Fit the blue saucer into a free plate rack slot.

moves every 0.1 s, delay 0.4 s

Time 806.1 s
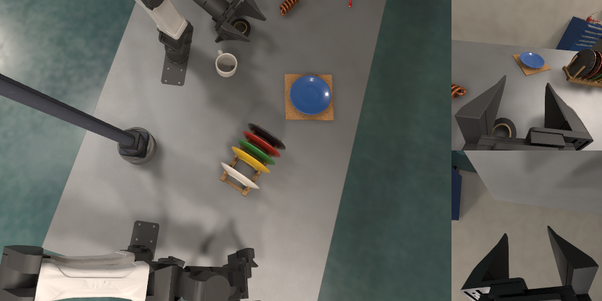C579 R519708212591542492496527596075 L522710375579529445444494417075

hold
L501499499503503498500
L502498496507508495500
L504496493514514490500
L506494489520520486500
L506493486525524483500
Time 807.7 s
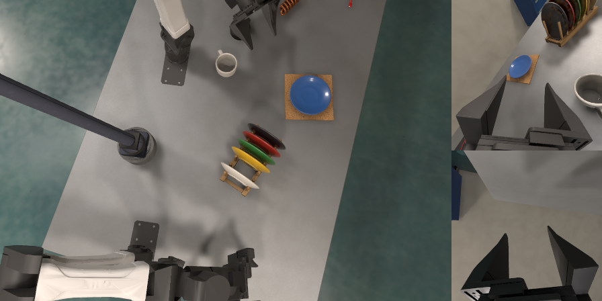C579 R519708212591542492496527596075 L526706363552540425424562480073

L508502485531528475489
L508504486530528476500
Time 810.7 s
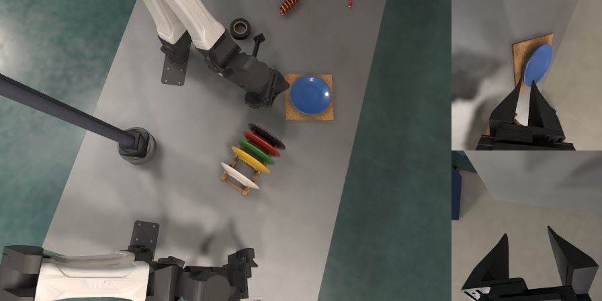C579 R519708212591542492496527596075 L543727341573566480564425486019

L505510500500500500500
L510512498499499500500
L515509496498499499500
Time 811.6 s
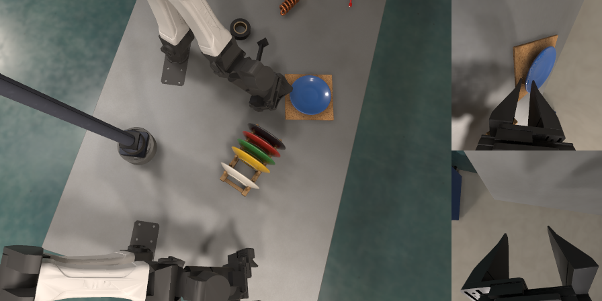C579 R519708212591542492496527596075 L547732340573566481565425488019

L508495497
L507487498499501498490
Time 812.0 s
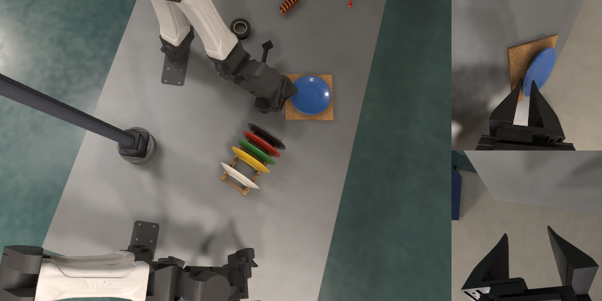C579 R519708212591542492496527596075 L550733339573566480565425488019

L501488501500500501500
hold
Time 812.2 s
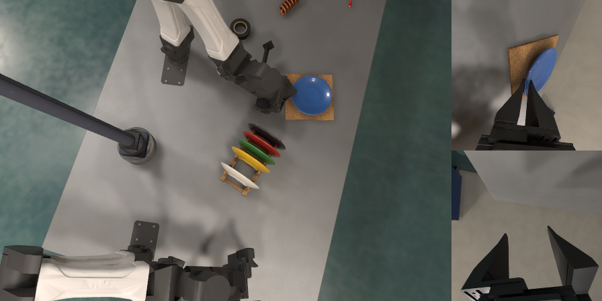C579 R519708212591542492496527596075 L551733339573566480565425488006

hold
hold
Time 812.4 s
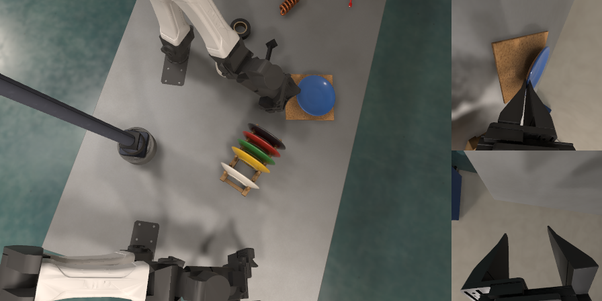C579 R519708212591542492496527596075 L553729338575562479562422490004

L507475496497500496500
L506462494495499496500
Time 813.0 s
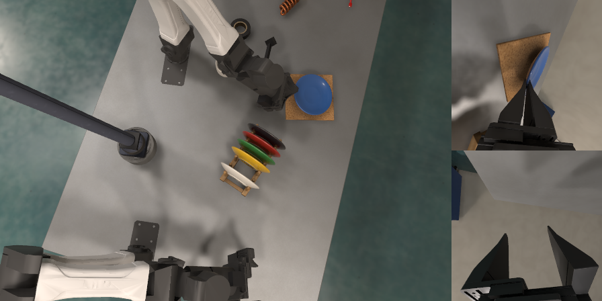C579 R519708212591542492496527596075 L551727339572566480565425488004

L478435465477492511500
L475438463478492512500
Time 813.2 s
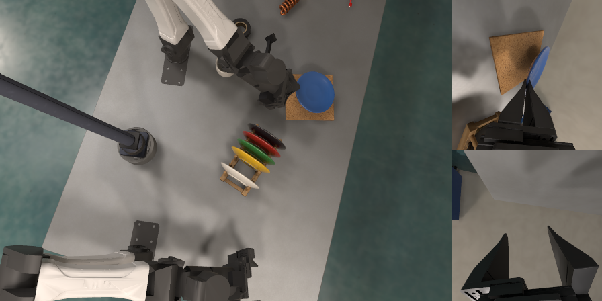C579 R519708212591542492496527596075 L551720337572566478567426494004

L473440461479492513500
L472442459479491513500
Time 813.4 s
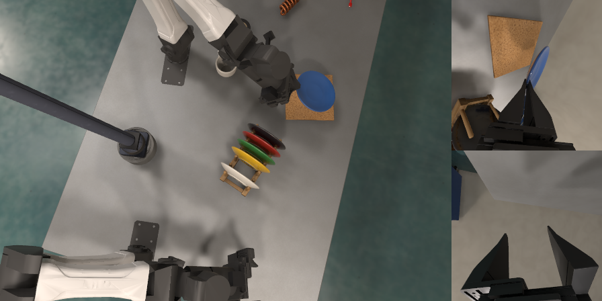C579 R519708212591542492496527596075 L548711334568568473572431506004

L471447456480491514500
L469453454481491516500
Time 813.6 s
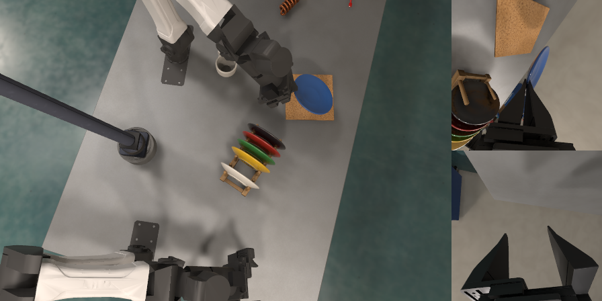C579 R519708212591542492496527596075 L544703328563571468577439517004

L467457452482491518500
L466459451482491519500
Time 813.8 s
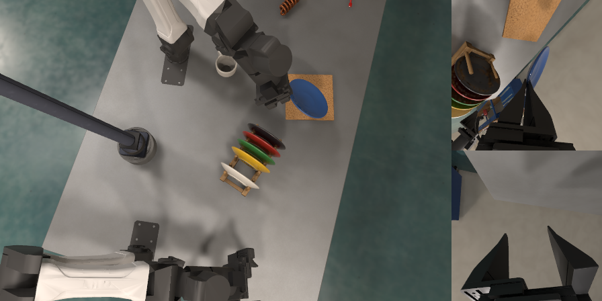C579 R519708212591542492496527596075 L540696324560572464580446525004

L465461451481490521500
L465465453481490521500
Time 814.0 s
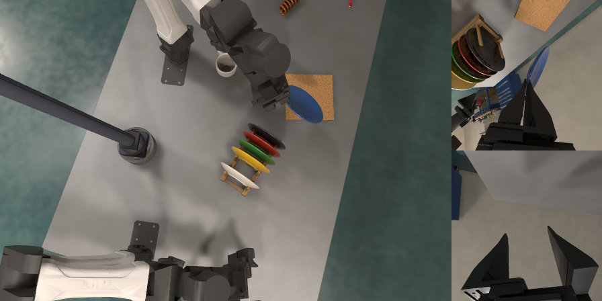C579 R519708212591542492496527596075 L534686315554573458583460538004

L467473457483490522500
L470481461484491522500
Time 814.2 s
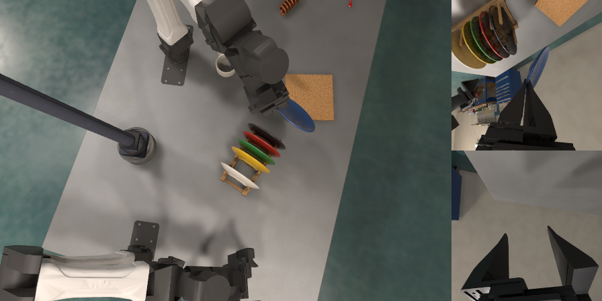C579 R519708212591542492496527596075 L528680308548575454585473546004

L475490466486492522500
L481496471487493520500
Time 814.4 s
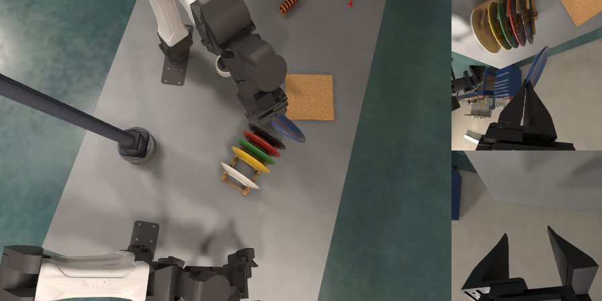C579 R519708212591542492496527596075 L522674300541576449584489553004

L487500478489494517500
L491499482490495514500
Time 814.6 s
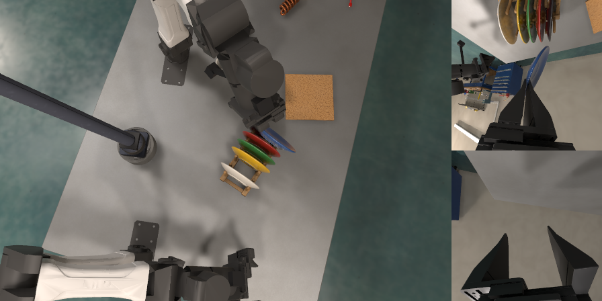C579 R519708212591542492496527596075 L516671294534576445581505558004

L492498485491497510500
L492498489492498506500
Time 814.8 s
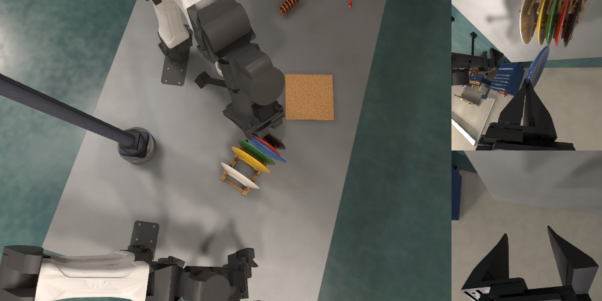C579 R519708212591542492496527596075 L513670290529576442578517561004

L495498493494499503500
L498495496
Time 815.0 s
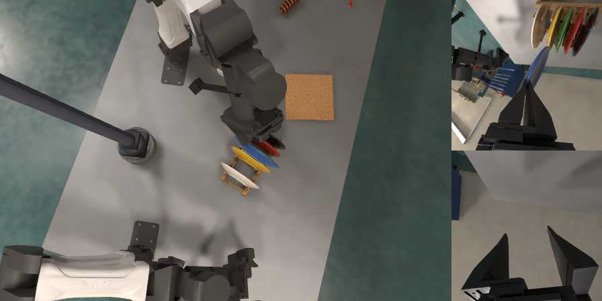C579 R519708212591542492496527596075 L510671286522576438571531563004

hold
hold
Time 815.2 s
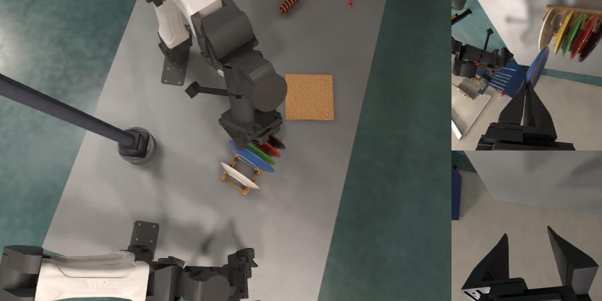C579 R519708212591542492496527596075 L508671284518574436568538562004

L500498497
L501508498
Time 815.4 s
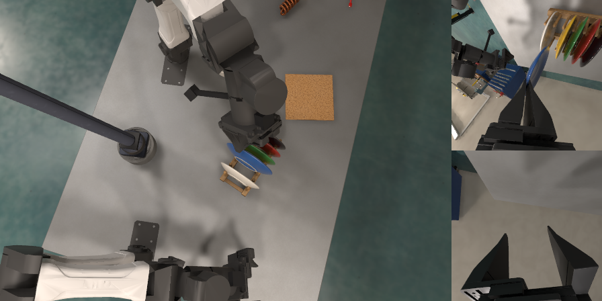C579 R519708212591542492496527596075 L507673283517575436567540563004

L500519497495500499500
L501525497494500500500
L501527497
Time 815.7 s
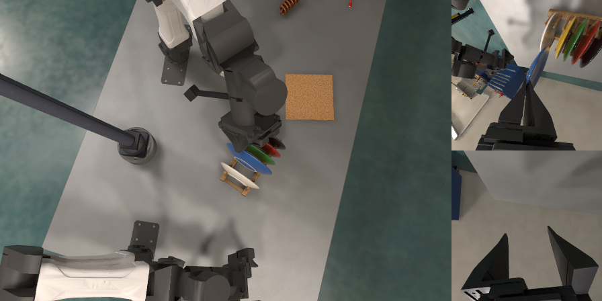C579 R519708212591542492496527596075 L507673283517575436567540563004

L502526497
L501522496
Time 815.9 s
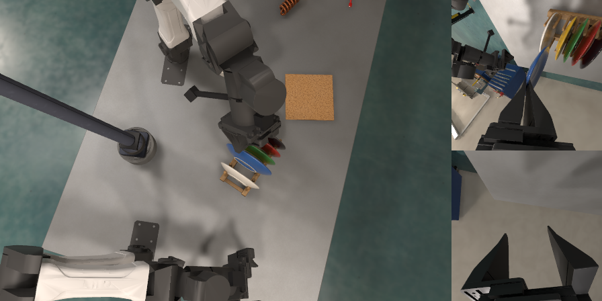C579 R519708212591542492496527596075 L507675283517574435567540563004

L501519496
L501516497496500498500
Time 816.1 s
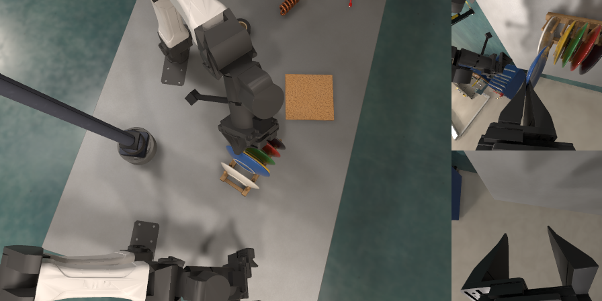C579 R519708212591542492496527596075 L507680283516574435567541563004

L503515498
L504515499
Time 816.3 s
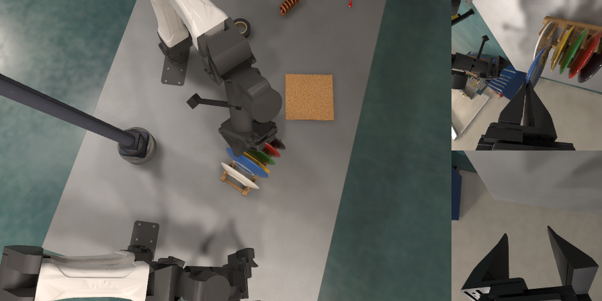C579 R519708212591542492496527596075 L507686283516574434566541562004

L504515498496501498500
L504516498497501498500
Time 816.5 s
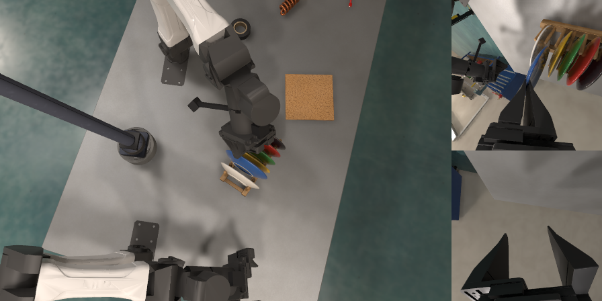C579 R519708212591542492496527596075 L507691283516573434566542562004

L504517497498501499500
L503515496
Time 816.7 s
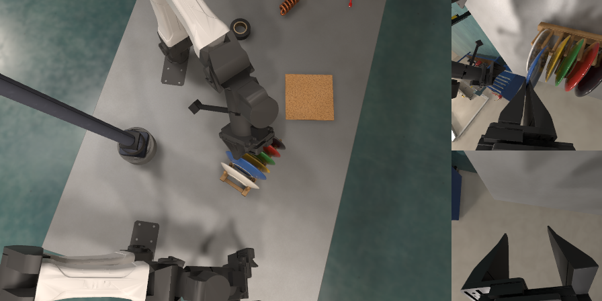C579 R519708212591542492496527596075 L507695283516574434566541562004

L503514496
L503513496
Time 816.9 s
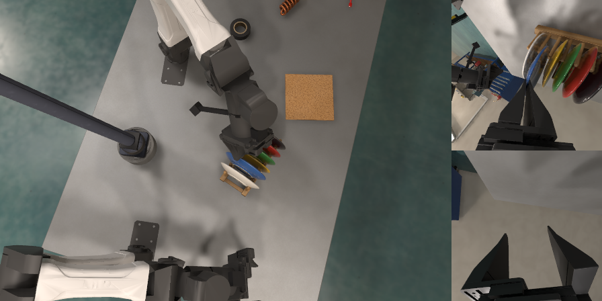C579 R519708212591542492496527596075 L507699284516574434566541562004

L502511497
L502507497
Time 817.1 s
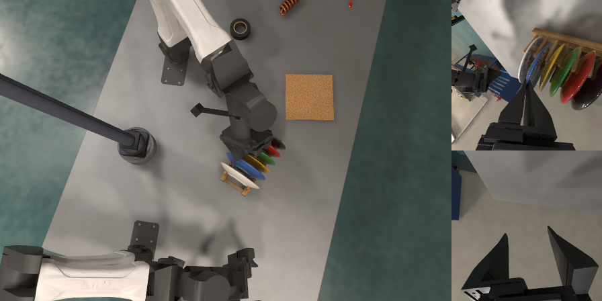C579 R519708212591542492496527596075 L507703284516574434567541562004

hold
L502502497499500500500
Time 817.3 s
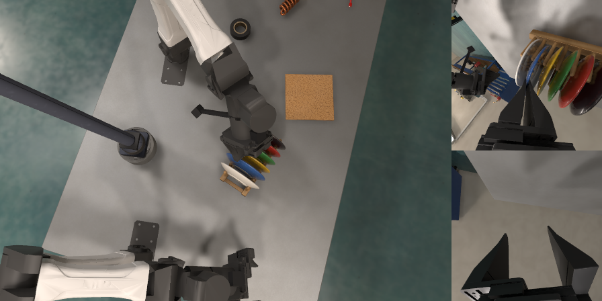C579 R519708212591542492496527596075 L507705284516574434566541562004

hold
hold
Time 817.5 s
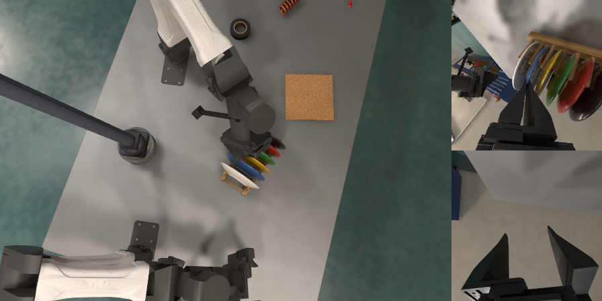C579 R519708212591542492496527596075 L507708284516574435566541562004

L500500500500500500500
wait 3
L500500500500500500512
hold
hold
L500493503499500500500
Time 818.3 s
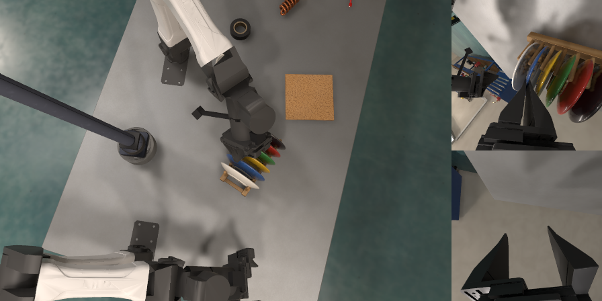C579 R519708212591542492496527596075 L507708284516574434567541562004

L499484506499500499500
L497474511
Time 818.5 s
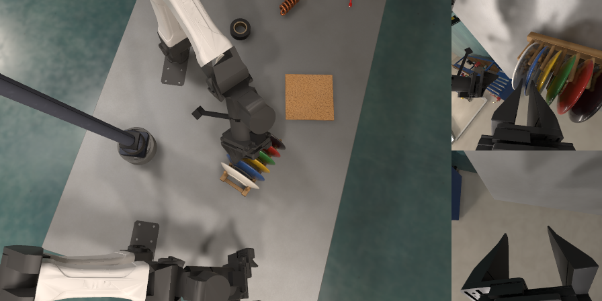C579 R519708212591542492496527596075 L507708284516574434567541562016

L498465516498501499529
L499457518
L498452519
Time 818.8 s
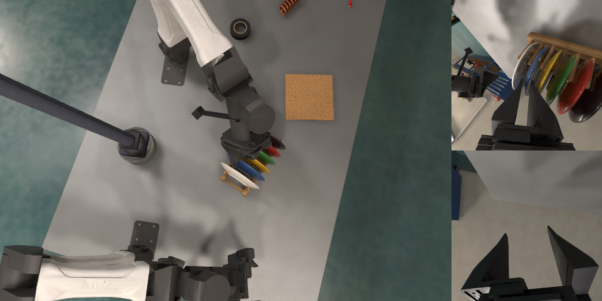C579 R519708212591542492496527596075 L507707284516574434566541562016

L497453517
L497458514499500499500
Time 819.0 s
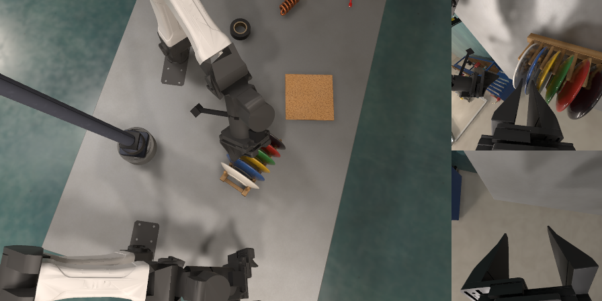C579 R519708212591542492496527596075 L507706285515574435566541562016

L498470510
L498482506
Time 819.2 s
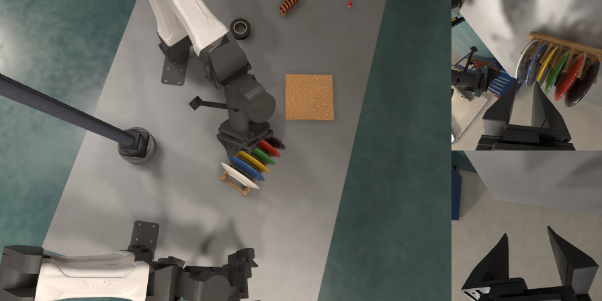C579 R519708212591542492496527596075 L506700289515574434567541562042

hold
hold
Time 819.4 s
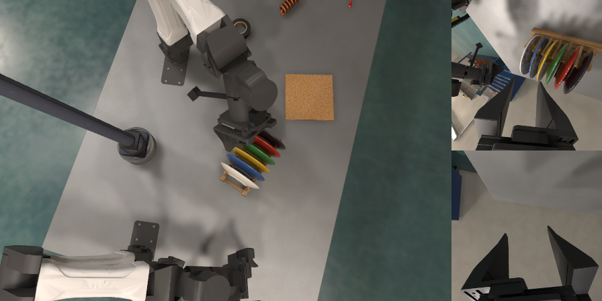C579 R519708212591542492496527596075 L506692291516573434567542562045

hold
hold
